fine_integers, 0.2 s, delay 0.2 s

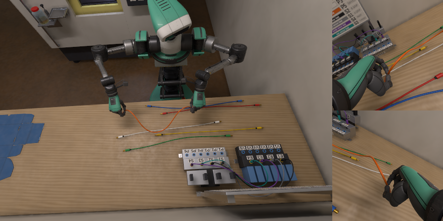R 595 -311 120, 1 23 -97, 100 -5 0, 0, tips 18 38 107, 19 53 109, 6 45 62, -10 43 56, -22 42 51. L 596 107 124, 2 -23 -97, -100 -6 -1, 0, tips 18 -38 107, 20 -53 108, 6 -45 62, -10 -43 56, -22 -42 51. Base. Camera 1040 -23 1003, -45 -3 -89, 3 100 -5
59535,-31117,12040,-21474,-20494,-2455,0,1828,3775,10679,1889,5343,10852,618,4546,6223,-1000,4288,5562,-2187,4181,5063,59597,10681,12365,21600,-20449,2610,0,1844,-3803,10667,2035,-5312,10840,643,-4526,6246,-1039,-4268,5560,-2186,-4170,5075,0,0,0

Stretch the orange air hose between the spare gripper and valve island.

60843,-21926,13684,-21303,-19647,-3460,0,1854,4854,10082,2089,4254,10167,620,4533,6274,-1016,4294,5563,-2136,4156,5114,60854,14535,14078,21281,-19635,3561,0,1884,-4929,9964,2085,-4218,10133,646,-4456,6225,-1064,-4304,5536,-2117,-4085,5108,-3,0,0
